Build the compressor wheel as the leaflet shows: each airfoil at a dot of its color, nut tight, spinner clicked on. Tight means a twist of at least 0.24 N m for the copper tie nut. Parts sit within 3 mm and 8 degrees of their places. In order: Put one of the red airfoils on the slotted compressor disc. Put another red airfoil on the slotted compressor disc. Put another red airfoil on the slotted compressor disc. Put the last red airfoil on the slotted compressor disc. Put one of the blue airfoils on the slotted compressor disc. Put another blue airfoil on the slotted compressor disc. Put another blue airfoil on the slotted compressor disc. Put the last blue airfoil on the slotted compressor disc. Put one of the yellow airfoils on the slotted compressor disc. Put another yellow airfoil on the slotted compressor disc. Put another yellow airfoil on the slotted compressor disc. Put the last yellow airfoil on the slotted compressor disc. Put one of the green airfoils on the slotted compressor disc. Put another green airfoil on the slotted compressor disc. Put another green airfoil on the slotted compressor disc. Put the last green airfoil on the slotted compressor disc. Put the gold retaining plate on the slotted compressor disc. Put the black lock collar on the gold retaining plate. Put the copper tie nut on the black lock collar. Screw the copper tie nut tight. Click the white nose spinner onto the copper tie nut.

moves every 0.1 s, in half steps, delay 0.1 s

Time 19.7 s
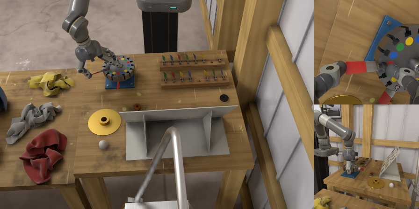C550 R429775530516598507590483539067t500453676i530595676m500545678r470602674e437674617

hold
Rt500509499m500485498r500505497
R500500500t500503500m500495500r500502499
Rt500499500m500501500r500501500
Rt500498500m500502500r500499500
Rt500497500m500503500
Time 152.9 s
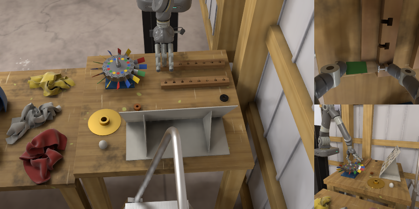C550 R505790564500597477502477403069t500454676i530617663m500547678r470617664e492640633

R500496498506500500500t500510499m500485498
R500492498510500501500t500511499i500493504m500484498r500494504e482504495
Rt500512498i500493504m500483497r500492505
R498496500502500500500i500492505m500481497r500492505
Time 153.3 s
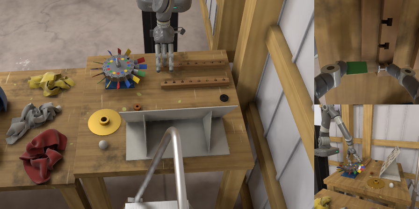C550 R505789564500598482502482402068t500455676i530607670m500546678r470607670e490640632

Rt500513498i500492505r500493504
R500496500i500492504r500494503
R500494500r500494503
R500492500i500496502r500495503
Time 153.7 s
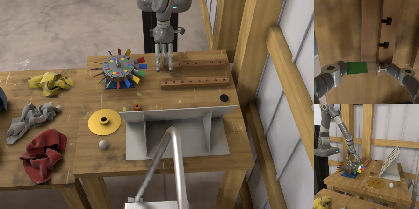C550 R505788564500598482503482402068t500455676i530599674m500546678r470601674e490640633

R500484500i500496502r500495502
R500472500
R494450500500502500500
R484432499500510500500
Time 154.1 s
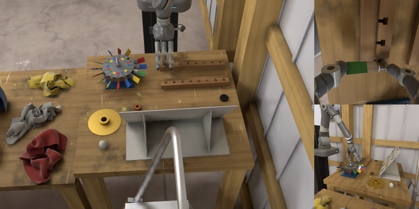C550 R504781564499598482502482402067t500455676i530595676m500546678r470595676e491638639

R458420495500526500500
R431422490500544500500r500499501
R403446486502560498500
R387476483502568498500
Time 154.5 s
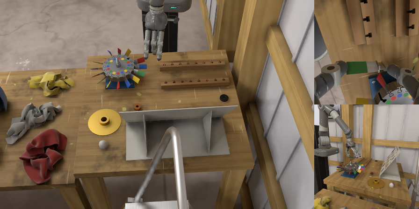C550 R490766563494598483471482406067t500455676i530595676m500546678r470595676e495635651

R387498483502568500500
R401510486500560502500
R437522491500540502500
R468528495500518502500
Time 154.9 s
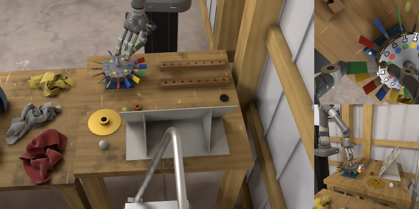C550 R470768560489599487435483426067t500455676i530595676m500546678r470595677e489637644

R488520499500506502500
hold
hold
R500500500500500502500
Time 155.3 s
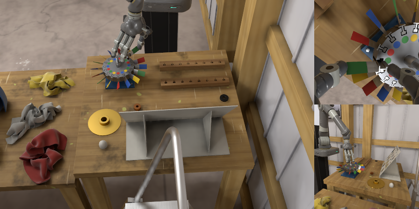C550 R468770560488598487433483428067t500455676i530595676m500546678r470595677e488637642

hold
hold
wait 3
R502500500
hold
